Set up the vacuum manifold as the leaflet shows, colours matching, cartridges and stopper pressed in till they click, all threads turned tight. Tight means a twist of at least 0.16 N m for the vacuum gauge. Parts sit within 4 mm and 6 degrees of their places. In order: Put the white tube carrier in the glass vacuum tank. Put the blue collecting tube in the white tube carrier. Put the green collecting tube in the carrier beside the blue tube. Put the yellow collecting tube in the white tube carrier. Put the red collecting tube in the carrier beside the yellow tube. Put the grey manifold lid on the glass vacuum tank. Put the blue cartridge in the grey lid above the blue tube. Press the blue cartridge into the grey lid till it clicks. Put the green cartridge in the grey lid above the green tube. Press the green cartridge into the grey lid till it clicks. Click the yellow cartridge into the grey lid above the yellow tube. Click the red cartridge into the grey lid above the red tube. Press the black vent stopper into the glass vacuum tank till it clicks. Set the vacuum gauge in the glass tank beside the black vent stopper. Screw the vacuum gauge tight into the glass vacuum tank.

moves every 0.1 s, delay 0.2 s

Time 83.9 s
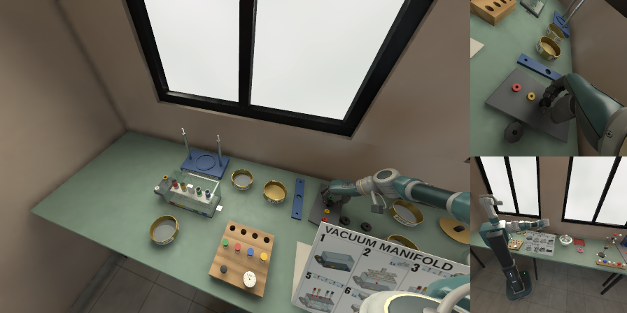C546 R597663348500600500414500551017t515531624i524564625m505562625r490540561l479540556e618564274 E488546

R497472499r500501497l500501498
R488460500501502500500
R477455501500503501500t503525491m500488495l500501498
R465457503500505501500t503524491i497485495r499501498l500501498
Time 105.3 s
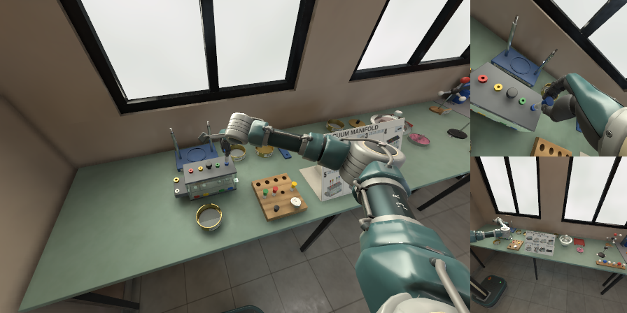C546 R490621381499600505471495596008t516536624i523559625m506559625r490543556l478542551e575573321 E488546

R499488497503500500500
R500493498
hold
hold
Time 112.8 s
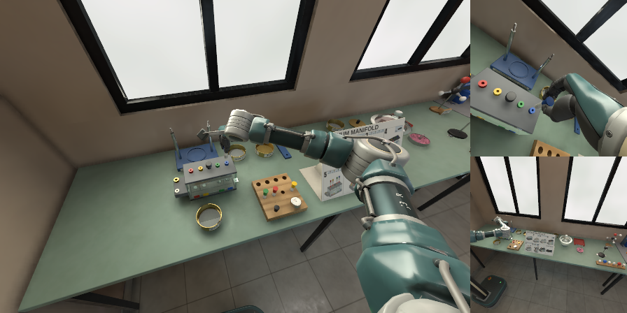C546 R489616381497600508471491595007t515536623i523558624m506559624r490543556l478542551e575571321 E488546

Rt501512496
hold
hold
hold
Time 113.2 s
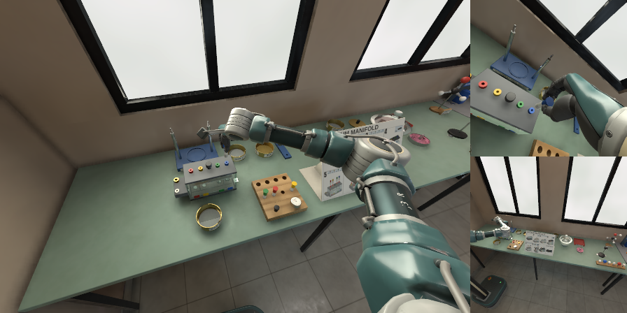C546 R489616381497600508471492595008t515535624i523558625m506559624r490543556l478542551e576571321 E488546

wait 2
R499507499498500500500
R499513498495500499500
R499515498
R499511498
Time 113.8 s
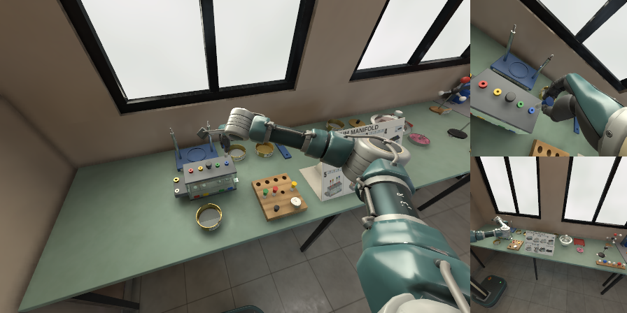C546 R489618381497600506471493596008t515535624i523558625m506559624r490543556l478542551e575572321 E488546

R499510498
R499508498
Rt501513495i499493497
R499505499t501516494i499492497m500493497
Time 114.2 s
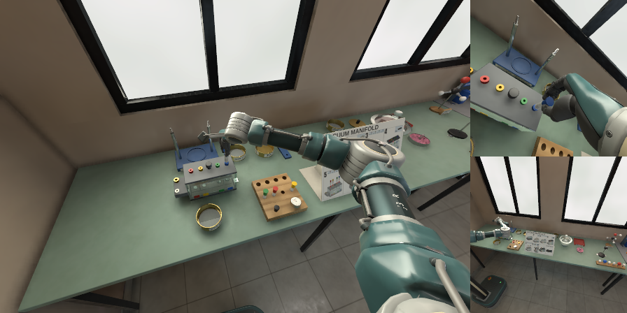C546 R489622381498600504471496596008t515536624i523558625m506559624r490543556l478542551e574574321 E488546

Rt501518494i498491497m500492497
Rt502519493m500491496
hold
Rt502518493i498490496
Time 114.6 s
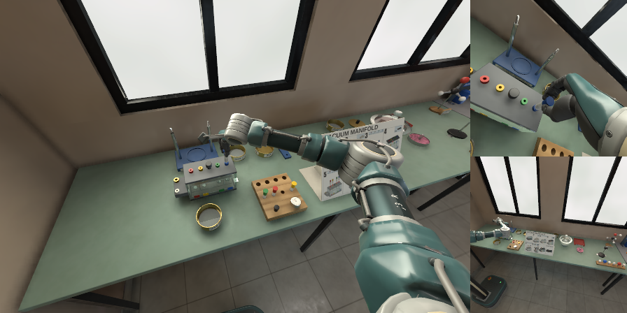C546 R489622381497600504471495596007t515536623i523558624m506559624r490543556l478542551e574574321 E488546

hold
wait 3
R500507497
R500509497
R501511497
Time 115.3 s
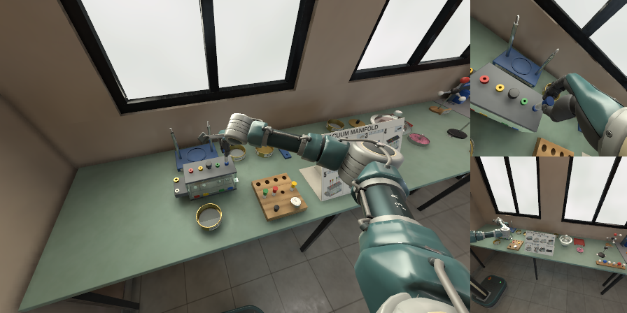C546 R489622381497600504471495596007t515536623i523558624m506559624r490543556l478542551e574574321 E488546

R501513498
R501513498
hold
Rt502519492i499492497m500492497
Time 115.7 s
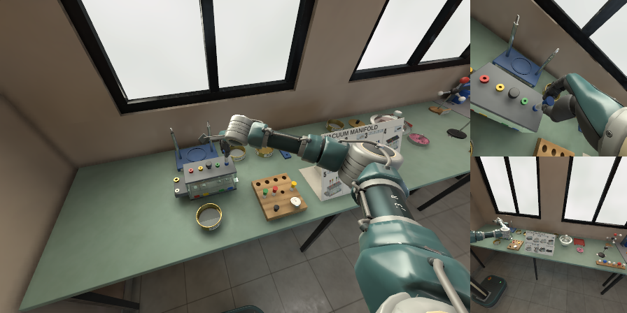C546 R489623382497600505471495596007t515536623i523558624m506559623r490543556l478542551e574575322 E488546

hold
hold
R500506497499500500500
R500501498500500500500t501513496i499493498m500493498
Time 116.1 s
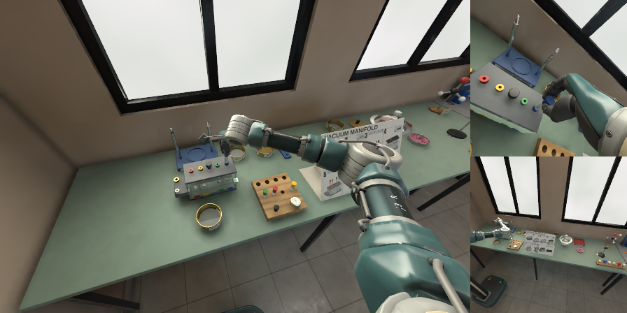C546 R489623382497600505471495596007t515538622i524559625m506560624r490543556l478542551e574575321 E488546

R500500499t500504499i499497499m500497499
R500500498500500500500t500499500i500501500m500500499
Rt500499500m500501500
Rt500499500i500502500m500502500
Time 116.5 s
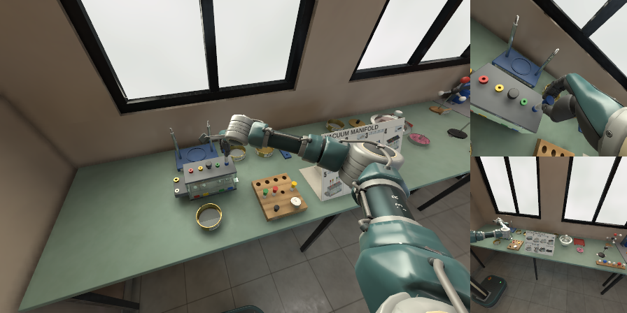C546 R489623381497600505471494596009t515536623i524560625m506561624r490543556l478542551e575575321 E488546

R499500498t500498500i500502500m500503500
Rt500493500i500506500m500506500r500499501l500499501
Rt500490501i500509500m500509501r500499502l500500503
Rt500491501i500507500m500506501r500498506l500499503
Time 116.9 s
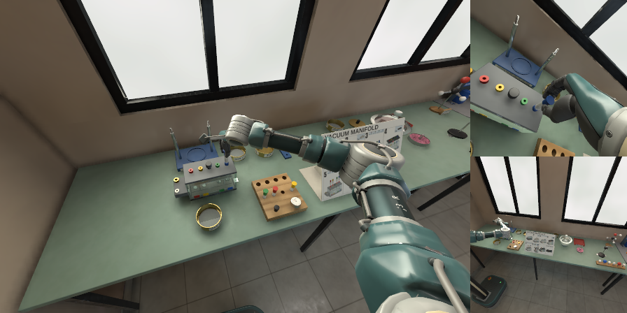C546 R489623381497600505471495596015t515533623i524563625m506564624r490543556l478542551e575575320 E488546

Rr500499504l501498506
Rr500498506
Rt500498500r500499505l500500503
Rl500500502
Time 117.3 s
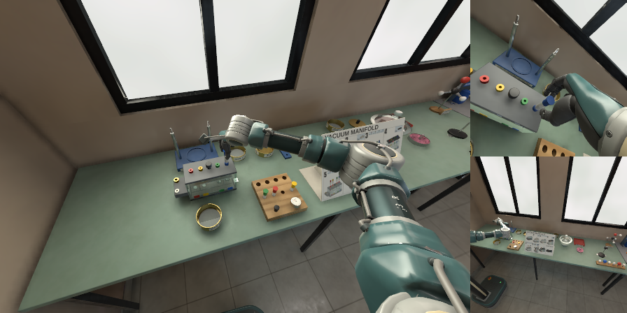C546 R489623381497600505471495596030t515525624i524570625m506570625r490541561l478539557e575575320 E488546

hold
Rr500500501
R499495499m501500501l501500501e500495501
R499488499e500492502
R499481499e501490502
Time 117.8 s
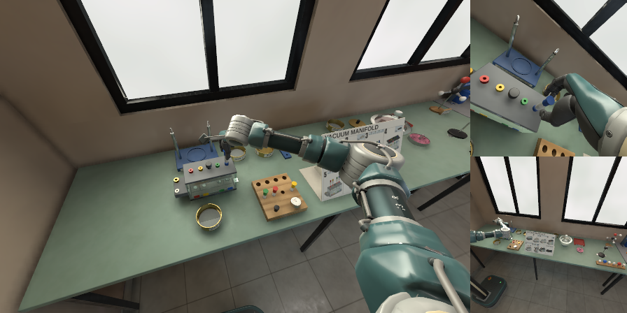C546 R489623381497600505471495596031t515524624i524570625m506570625r490540566l478539559e575574320 E488546

R499479499
R499483499t500504501i500497501m500494500
hold
Rt500504500i500496500m500494499
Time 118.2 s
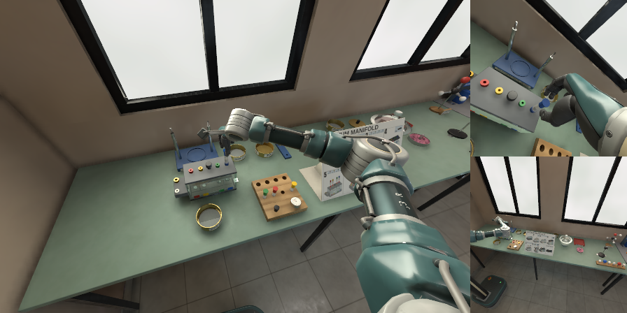C546 R489616381496600505471494596031t515524624i524570625m507570626r490540566l479539559e575571321 E488546

Rt500506500i500494500m500494500
Ri500494500m500494500
Rt500504500i500495500m500495500
Rt500505500i500494500m500494500
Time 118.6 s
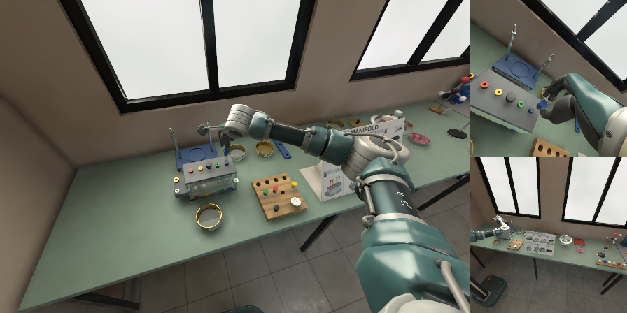C546 R489615381497600505471495596019t515529625i524564626m507562626r490540566l479539559e575570321 E488546

Rt500505500i500494500m500494500
Rt500505500i500494500m500494500
Rt500505500i500493500m500494500
Rt500505500i500494500
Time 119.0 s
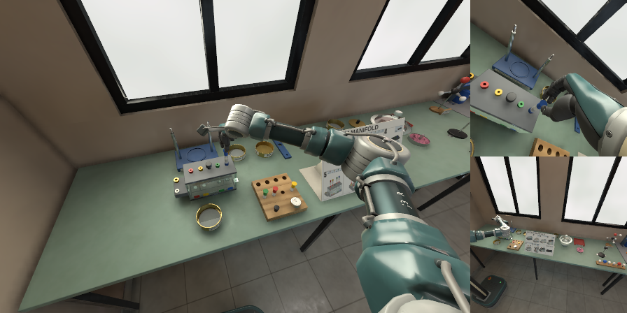C546 R489615381497600505471495596006t515535625i524557626m507555626r490540566l479539559e575570321 E488546

Rt500505500
Rt500503499i499497499m500499499
Rt500505498i499497498m499498498r500500499l500500499
Rt500508497i499496498m499496498r500500498l500500498
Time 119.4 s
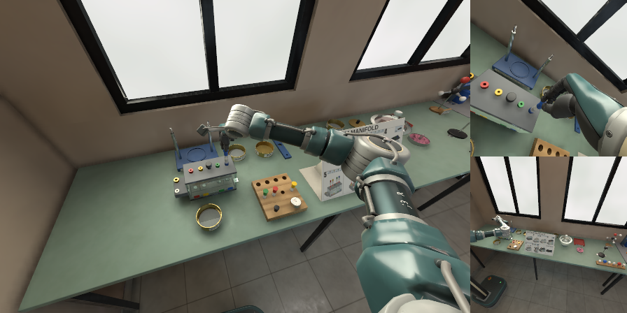C546 R489615381497600505471495596000t515540625i524551626m507551626r490540566l479539559e575570321 E488546

R500500499r500500497l500500497
R500504499t500504499i499498500m500498499r500500497
R500509499r500500497l500500498
R500513498r500501498l500501498
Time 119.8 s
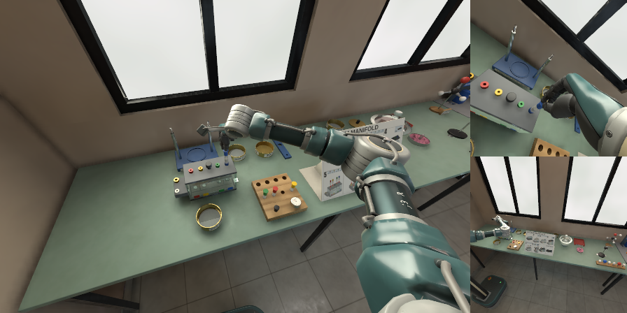C546 R489615381497600505471495596000t515542624i524550625m506550625r490540563l479539557e575571321 E488546

R500513498i499496499m500496500r500501498
R501518497t501508497i499495498m500495499
R501522497t501512496i499494498m499494499r500501498l500500498
R501523498i499495498m499496499r500501497l500501498
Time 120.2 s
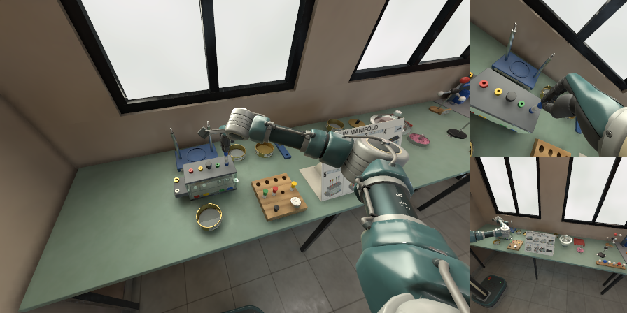C546 R489617382496600506471493595000t515540625i523549625m506548624r490541561l478540555e575572322 E488546

hold
R501515499r500501498l500501498
R501510499
R500503499r499501498
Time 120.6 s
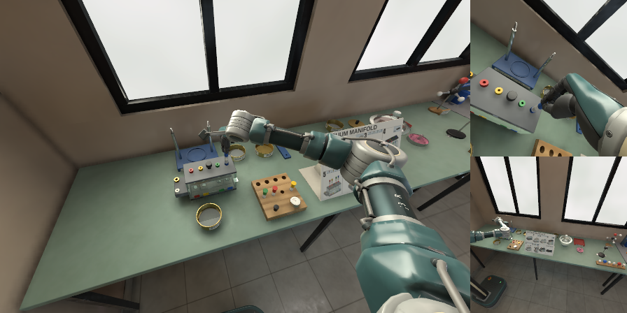C546 R489619383496600506471493595000t514539625i523547624m505546624r490542558l478541553e575573322 E488546

R500497500
R499492499
R499489499l500500499
R499491497t501508497i499499499m501500498
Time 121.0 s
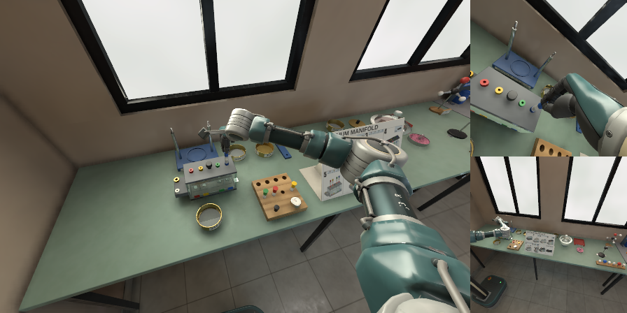C546 R489618382497600504471495596000t515540624i524547625m505547625r490543556l478542551e575572321 E488546

Rr500500501l501500501
R499498498t501509497i499498499m500498498
Rt501511496i498495498m500496498l501500501
R499498499t501508498i499496499m500497499r500500499l500500499
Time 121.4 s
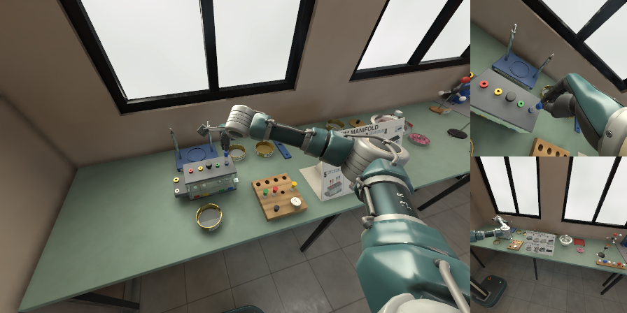C546 R489615381497600505471495596000t515542624i524550625m506549624r490543557l478542551e575571321 E488546

R500489498t501509497i499495498m500496498l500500499e503493500
R503479496501500501500t501506498i499497499m499498499e507488499
R514479489505500502500t500503498i499500499m500500499r500500501l500500501
R527488480509500502500t500501500i500501500m500502500r500497503l500500503
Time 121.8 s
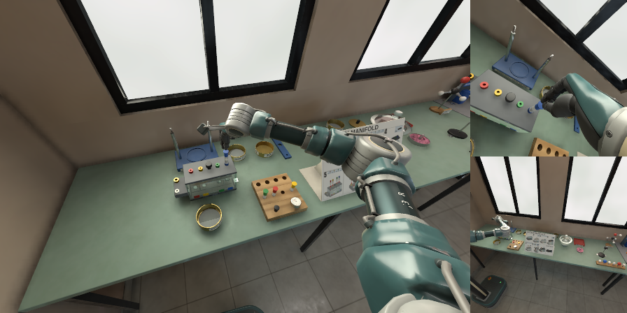C546 R490611381496600505471494596000t515542624i524549625m506549625r490543556l478542551e576569321 E488546

R537502474510500501500t500493500i501508500m500509501r500498505l500499505
R541512472508500501500t500496500i500504500m500505501l501498507
R540522472505500500500t500492500i500508500m500508500r500500503l501498505
R538525474502500498500t500489500i499511500m500510500r500500502
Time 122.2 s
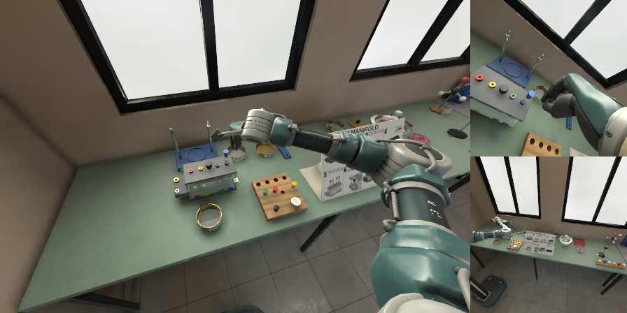C546 R503610373494598517471482594002t515538624i524555625m506556625r490540561l478540556e592569311 E488546

R536529476498500497500t500487500i500513500m500512500r500500502
R535532478494500497500r500500502l500500501
R532537479491500497500m500505500r500500502
R528540482489500497500r500500502
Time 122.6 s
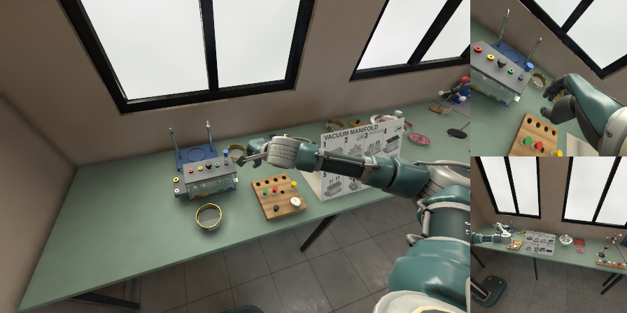C546 R519622363496599516471484594026t515526624i524567625m506567625r490540563l478539559e604570298 E488546

R522543487490500498500r500500502e507500490
R516544491492500498500l501500500
R508537494495500499500
R503528496
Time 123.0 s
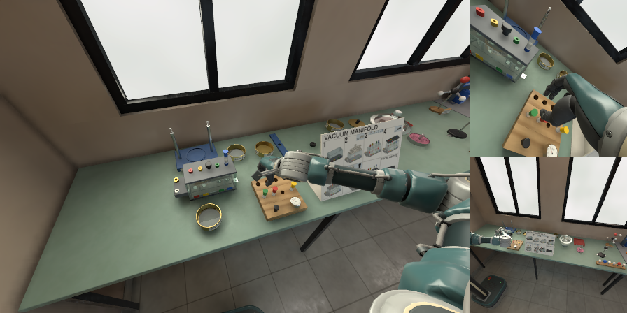C546 R529640357499600503471497596029t515524624i524569625m506569625r490540566l478539559e607571294 E488546

R500515498
hold
hold
hold
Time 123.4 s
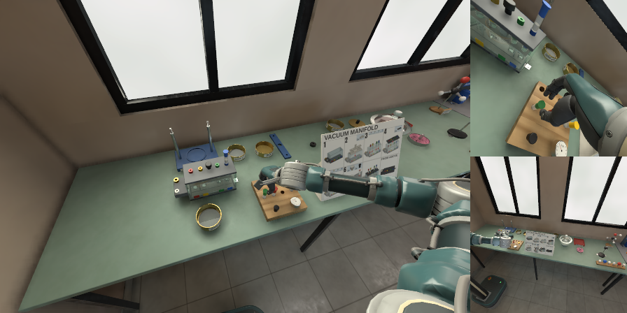C546 R530648356500600500470500596029t515524624i524569625m506569625r490540566l479539559e607574293 E488546

hold
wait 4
R499509499
R499518500499500499500t500505499i499497499m500497499r500500499l500500499
R500522499t500501500i500498500m500498500r500500501l500499500
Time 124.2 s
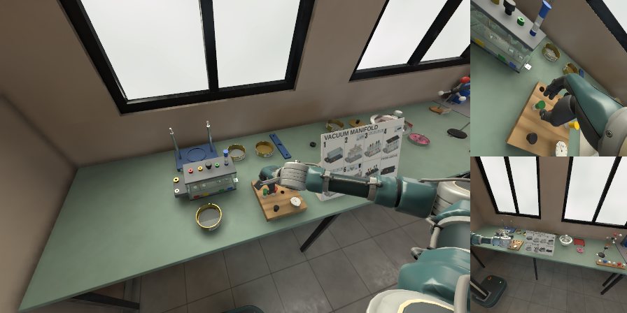C546 R530648357500600500470499596030t515524624i524569625m506569625r490540566l479539559e606574294 E488546

R500518499t500503500i500496500m500496500
R500511498t500502501m500496501r500500501l500500501
R499505499i500496500m500496500
R499501499t500503500i500496500m500495500
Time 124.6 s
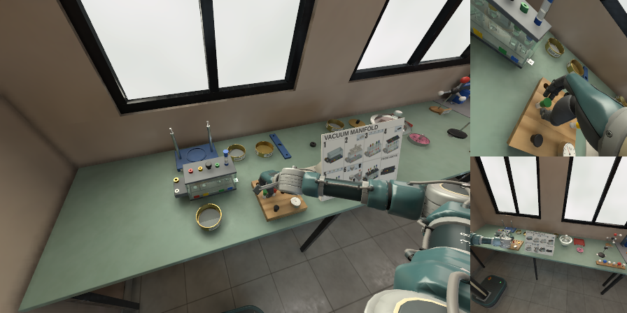C546 R530656357500600499470501596023t515527624i524565625m506565625r490540567l479539560e605577294 E488546

Rt500504500i500496500m500495500
Rt500504500i500496500m500495500
Rt500504500i500496500m500495500
Rt500504500i500496500m500495500
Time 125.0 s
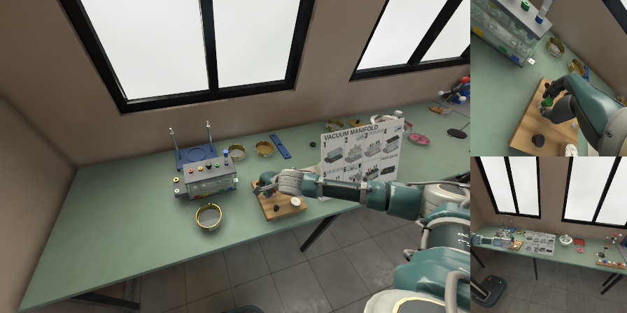C546 R530656357500600499470501596014t515531624i524561625m506560625r490540567l478539560e605577295 E488546

Rt500499500i500495500m500497500
Rt500505498i499498499m500498498r500500499l500500499
Rt501515496i499495498m499494497r500500497l500500497
R499498499t502522493i498493497m499492496l501500497
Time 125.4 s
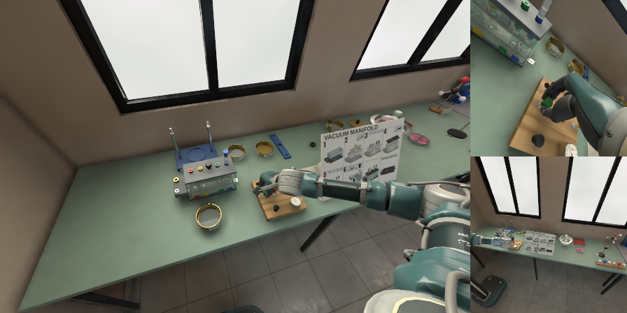C546 R530656357500600499470501596011t515531625i524557626m506557626r490540566l478539560e605577295 E488546

R499487499t501516495i499494498m499494497r500500497
R498473499i498492497m500492496r500500497l501501497
R496459500502500500500i498491497
R494451501503500501500m500492497r500500497e506482498
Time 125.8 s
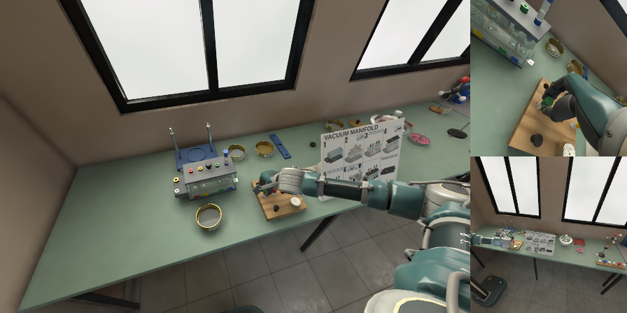C546 R530651357500600499470501596008t515535624i524558625m506557625r490540563l479539557e606576294 E488546

R486449504506500501500r500500497l500500498e502484503
R478452507509500501500
R469457510511500502500t501516495r500501497l500501498
R465461513512500503500l500501498
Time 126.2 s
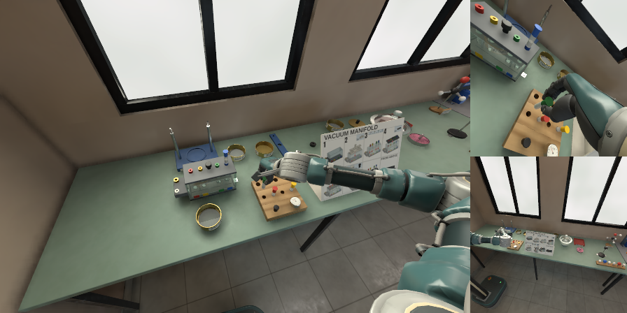C546 R525632359499600508471492595008t515534624i524558625m506556625r490540559l479540554e606570295 E488546

R462465514510500503500r500501498
R461466515506500503500r500501498l500501498
R460466516
R460466517500500502500e469493530
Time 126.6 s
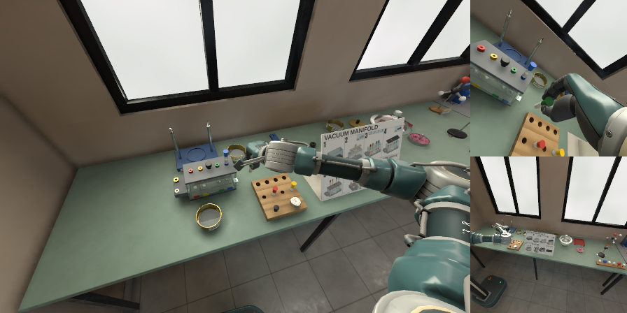C546 R510617365495598521471479593008t515534624i524558625m506556625r490541557l478541551e599571304 E488546

R458467518497500501500m500492496r499502500e463489532
R458471519494500500500e460488531
R457482519490500498500
R459497518487500496500
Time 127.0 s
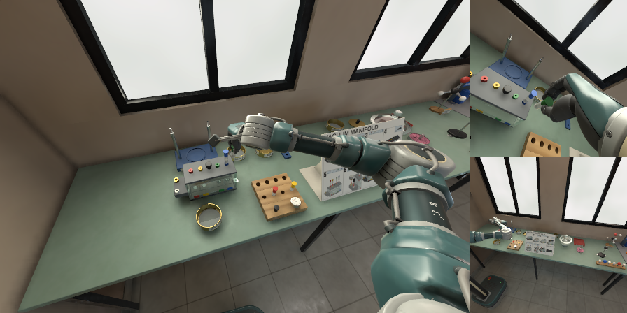C546 R493604373494598517472482594008t515534624i524558625m506556625r490543556l478542551e584568317 E488546

R468518514488500495500
R479533509492500496500t501517494r500500499
R491536503496500498500t501519493i498489496m499491495
R497526500t501521492m499490495
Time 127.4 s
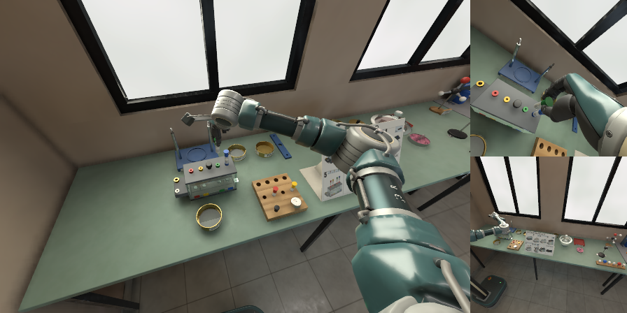C546 R481609379500600501471499596008t516534624i524558625m506556625r489543556l478542551e567568325 E488546

R499514498
hold
hold
hold
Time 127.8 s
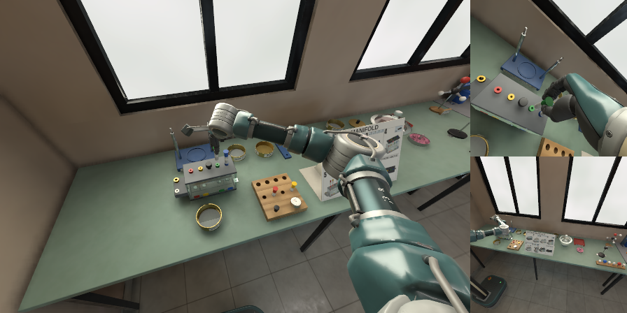C546 R480616379500600500471500596007t515535624i524558625m506556625r490543556l478542550e565572325 E488546

R500499499
hold
hold
hold
hold
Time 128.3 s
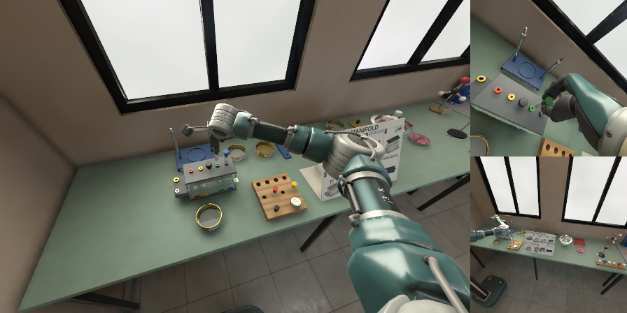C546 R480616379500600500471500596007t515535624i524558625m506556625r490543556l478542550e566572325 E488546

R500507498500500501500e503500499
R501513497500500502500
R501515497
R500512498
R498510499
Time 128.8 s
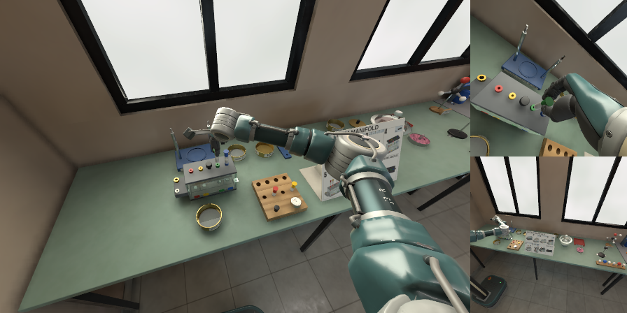C546 R480620378498600499471500596007t515535624i524558625m506556625r490543556l478542550e567573324 E488546

R498509498
R499508498500500500500
hold
Ri498488495
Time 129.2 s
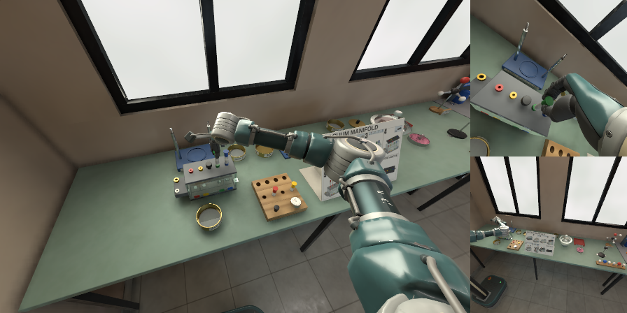C546 R480622379498600500471499596007t515535624i524558625m506556625r490543556l478542550e567574325 E488546

hold
hold
hold
hold
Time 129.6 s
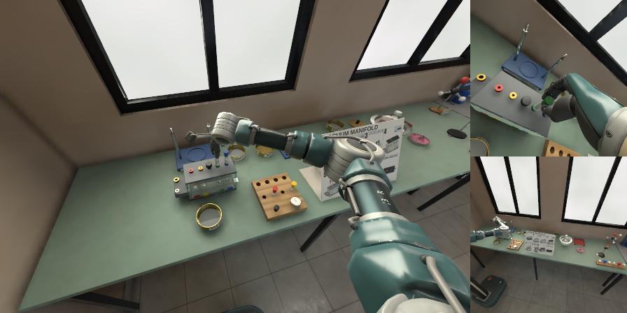C546 R480622379497600500471499596006t515535624i524558625m506556625r490543556l478542550e567574325 E488546

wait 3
R501511497
R501515496
R501515496
Rt502520493i497489496
hold
hold
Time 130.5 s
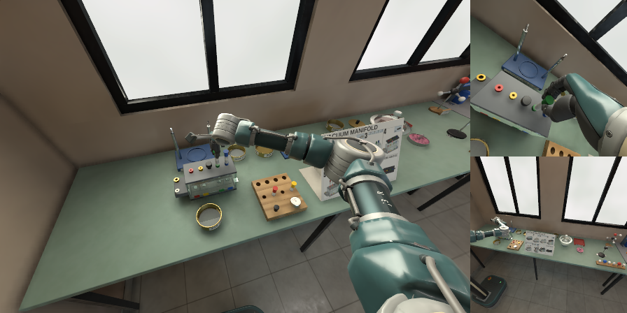C546 R480623380497600501471498596006t516536623i525559625m506556625r490543556l478542550e567575325 E488546

hold
R500508497499500499500
R499502498499500500500t501514495i498491497m500492496
R499501499t500505499i499497499m500497499
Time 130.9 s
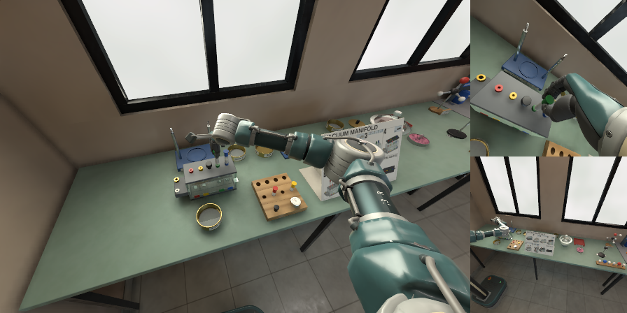C546 R480623380497600501471498596006t516537623i524559625m506557625r490543556l478542550e567575325 E488546

R499501498500500500500t500499500i500501500m500500499
Rt500499500i500501500m500501500
Rt500498500i500501500m500502500
Rt500498500i500502500m500502500
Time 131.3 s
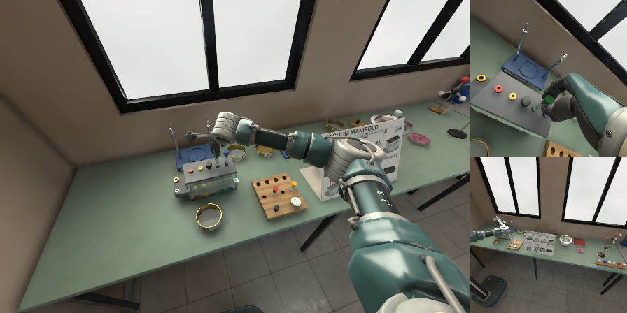C546 R480622379497600500471499596009t516535624i524561626m506558625r490543556l478542550e567575324 E488546

Rt500494500i500506500m500508500r500499501l500499501
Rt500489500i499509499m500512500r500499502l501497503
R500496499t499492500m500510500r500498506l500499504
R500489498t499495501i499504500m500505500r500499504l500499503
